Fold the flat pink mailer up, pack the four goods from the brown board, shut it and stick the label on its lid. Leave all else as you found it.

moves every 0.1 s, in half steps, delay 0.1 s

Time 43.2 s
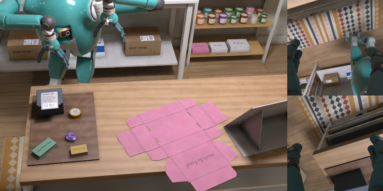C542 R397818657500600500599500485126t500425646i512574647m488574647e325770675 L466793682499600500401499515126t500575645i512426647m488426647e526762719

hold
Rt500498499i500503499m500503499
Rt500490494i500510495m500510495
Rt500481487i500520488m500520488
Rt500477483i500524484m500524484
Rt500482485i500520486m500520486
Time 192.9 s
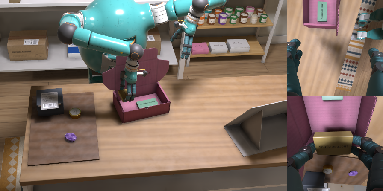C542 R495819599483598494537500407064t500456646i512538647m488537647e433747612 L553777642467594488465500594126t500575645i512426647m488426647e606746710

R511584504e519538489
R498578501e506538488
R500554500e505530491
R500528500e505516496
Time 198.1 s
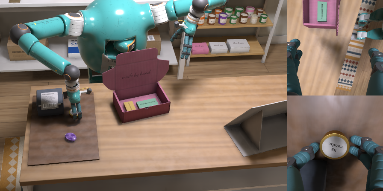C542 R434836586500600500536500407056t500461646i512536647m488533647e372756624 L552777641467594488465500594126t500575645i512426647m488426647e606747710

Rt500505500i500495500m500495500
Rt500501500i500495500m500499500
Ri500495500
Rt500501500i500499500
Rt500506499i500497499m500496499
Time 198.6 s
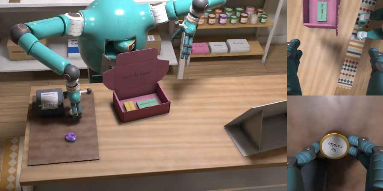C542 R434836586500600500536500407052t500463646i512531647m488531647e372756624 L552777641467594488465500594126t500575645i512426647m488426647e606747710

Rt500511498i500495498m500493498
Rt500513497i500492498m500491498
Ri500492498m500491498
R502478499i500491499
R504442500m500490498
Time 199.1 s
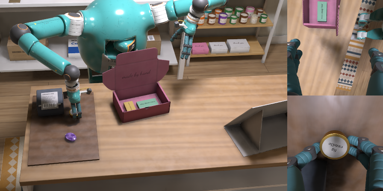C542 R434835586500600500536500407049t500465645i512531646m488531646e372756624 L552777641467594488465500594126t500575645i512426647m488426647e606747710

R521416501t500511498
R545410505
R571428506
R591456505e567470468
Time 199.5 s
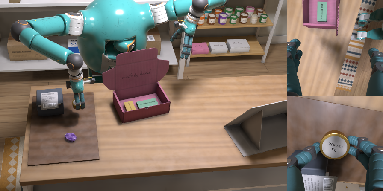C542 R442818587500600500536500407049t500465645i512531647m488531646e377751623 L552776642468594488465500594126t500575645i512426647m488426647e606746710

R601478507
R606488509
R609492510
R611492509
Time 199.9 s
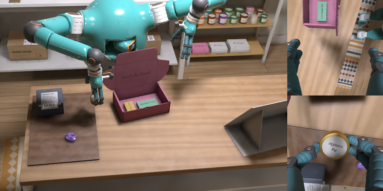C542 R465814589500600500536500407049t500465645i512531647m488531646e395747615 L552777641468594488465500594126t500575645i512426647m488426647e606746710

R607494515e592492478
R604498528e589490486
R602500538e589494491
R600502543e585494497
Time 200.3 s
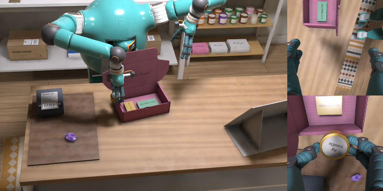C542 R487814594500600500536500407049t500465645i512531647m488531646e415746611 L552776641468594488465500594126t500575645i512426647m488426647e606746710

R598504544e591498501
R598504544e594500506
R596512543e588508509
R590524541e585516511
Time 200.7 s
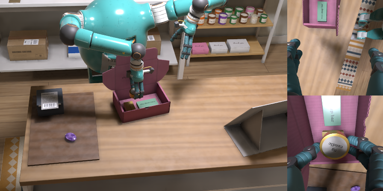C542 R509815604499600500536500407049t500465645i512531647m488531646e435746612 L553777641468594488465500594126t500575645i512426647m488426647e606746710

R571544533e568524508
R543568520e545532501
R517578507
R504566500
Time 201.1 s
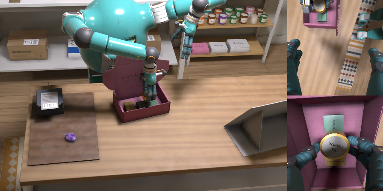C542 R519828609499600500536501407049t500465645i512531647m488531646e446753613 L553777642467594488465500594126t500575645i512426647m488426647e606746710

R502538499
R500518500
hold
hold
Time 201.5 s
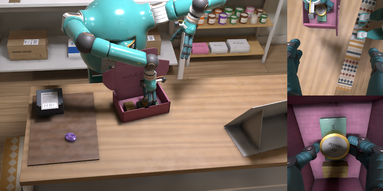C542 R519833609500600500536500407049t500465645i512531647m488531646e447756612 L552776642467594488465500594126t500575645i512426647m488426647e606746710

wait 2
Rt500506499i500495499m500495499
R500498500t500501500i500499500m500499500
R500496500t500499500i500502500m500502500
Rt500498500i500503500m500503500
R500496500t500496500i500504500m500504500
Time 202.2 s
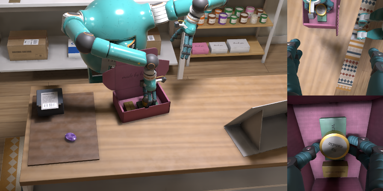C542 R519833609500600500536500407052t500463645i512532647m488532647e447755612 L552777641467594488465500594126t500575645i512426647m488426647e606746710

R500490500t500492500i500510500m500509500
R500456500t500489500i500514500m500513500
R496422497t500492500e489460510
R480410485m500507500e473454508
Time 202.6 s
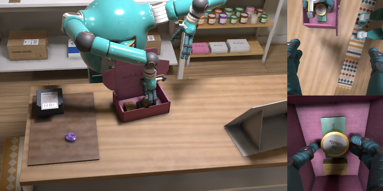C542 R519827609500600500536500407071t500454645i512543647m488542647e445751613 L553777641467594488465500594126t500575645i512426647m488426647e606746710

R458422471500496500500e454462502
R432454459500488500500e432478492
R414478455500480500500
R404486453500478500500
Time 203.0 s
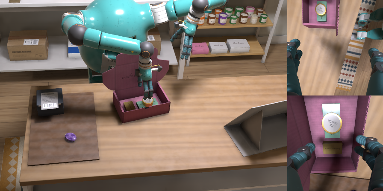C542 R508813602500600500541500409078t500452645i512547647m488546647e432745612 L553777641467594488465500594126t500575645i512426647m488426647e606747710

R402492453501478502500
R402492452501478502500e417502498
R404494453501474502500e419502503
R415496452500460500500e428510503
